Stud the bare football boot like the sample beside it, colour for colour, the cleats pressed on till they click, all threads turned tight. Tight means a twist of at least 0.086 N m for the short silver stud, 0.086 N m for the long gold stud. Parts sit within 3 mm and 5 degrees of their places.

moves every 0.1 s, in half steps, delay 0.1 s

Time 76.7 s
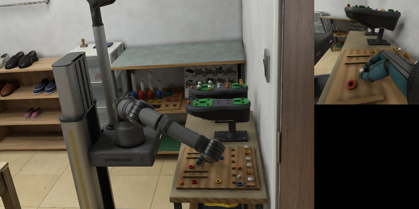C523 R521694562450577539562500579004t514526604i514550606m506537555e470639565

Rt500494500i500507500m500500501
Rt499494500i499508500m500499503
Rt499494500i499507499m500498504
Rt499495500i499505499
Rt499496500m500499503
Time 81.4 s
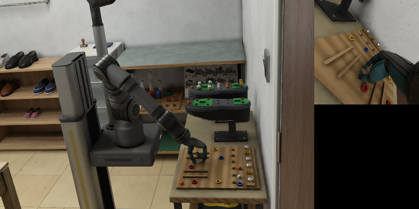C523 R520694562500600500600500492012t513522605i513556605m505536562e439600593

Rt500504500i500499501
Rt500506500i500497500
Ri500496500
Rt500506500i500494500
Rt500506500
Rt500507499i500495500
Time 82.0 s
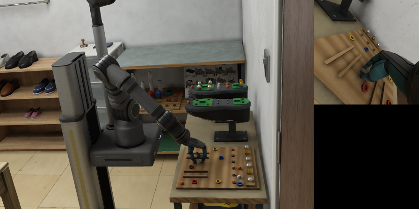C523 R520694562500600500600500492005t513526605i513551606m505536562e440600593

Rt500508499i501494500
Rt500506498i500496499
Rt501511497i502492497m500500499
Rt501515495i502488495m500500497
Rt501516495
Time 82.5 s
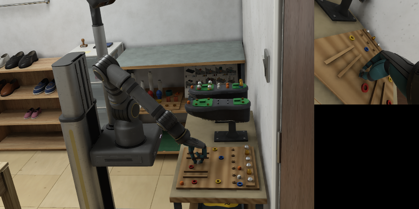C523 R520694562500600500600500492002t513527605i514549605m505537561e440600593

Ri502488496m500500497
Rm500500497
Rt502516495
hold
Rm500500497
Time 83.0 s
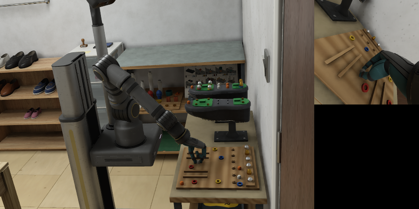C523 R520694562500600500600500492002t512528605i514548606m505537557e440600593

hold
hold
R503500499m500500498
hold
hold
Rt503515495i501488495m500501499
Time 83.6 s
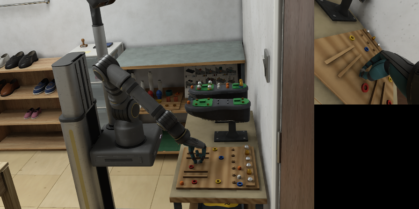C523 R520694562500600500600500492002t512528605i514549606m505537554e440600593

Rt502509497i501493497
R500502500t500501500i500499500m500500501
Rt500499500i501500500m500499501
Rt499498500i500501500
Rt500498500i500502500
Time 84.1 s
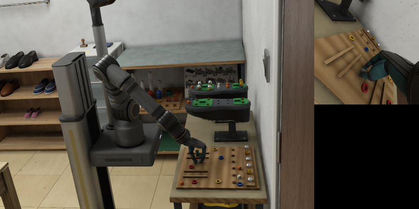C523 R520694562500600500600500492003t513527605i514550606m505537554e439600593

Rt500497500i500503500
Rt500492500i499507500m500500502
Ri499508499m500500504
Rt500493499i498508499m500500503
Rt500495499
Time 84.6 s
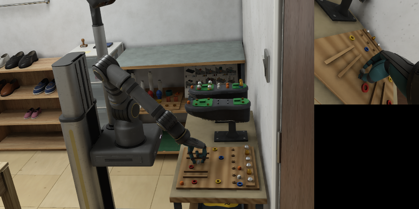C523 R520694562500600500600500492012t512522605i513558605m505537557e439600593

Ri499500500m500499503
Ri500498501m500499503
R503490499t501502500i501500500m500500504
R503472499t501508499i501495499m500501502
R503456499t501513498i501491498m500501498
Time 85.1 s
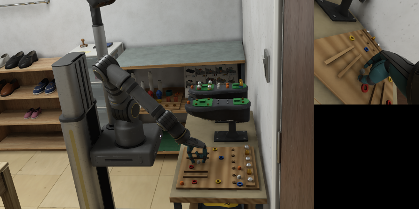C523 R520693562500600500600500493015t513520604i513559605m505536561e439600594

R500454500t501512498i501490498m500500497
R500462500t499497501i499501501m500500502
Rt499493502m500500503
R501492498m500500502
Rm500501501
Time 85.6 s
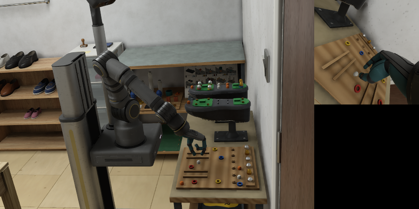C523 R520685562500600500600500492009t513524604i513555605m505536561e439597600

Ri500501500
hold
Rm500500501
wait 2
R502510501
R501520503
R501530503
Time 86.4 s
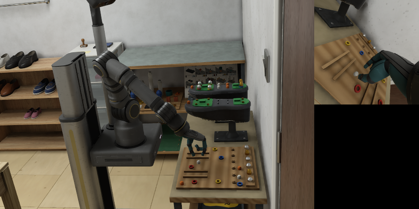C523 R520687562500600500600500493012t512522604i513557605m505536562e439598598

R500532500
R500532500
R500528500
R502520501
R500512500
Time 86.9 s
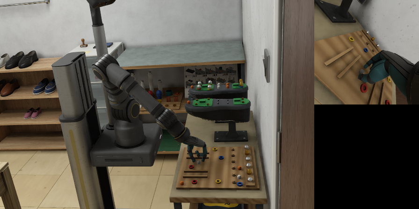C523 R520693563500600500600500493012t512522604i513557605m505536562e439600594

R501506498
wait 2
Rt500503500i500498500
Rt500505500i500496500
hold
Rt500505500i500495500
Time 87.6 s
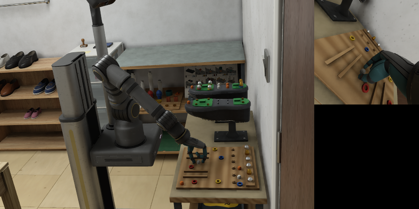C523 R520694562500600500600500492009t513524605i513555605m505536562e439600593

Rt500505500i500494500
R500502500t500505500
Rt500505500i501493500
Rt500502500i501494499
Rt500504498i501491497m500500499
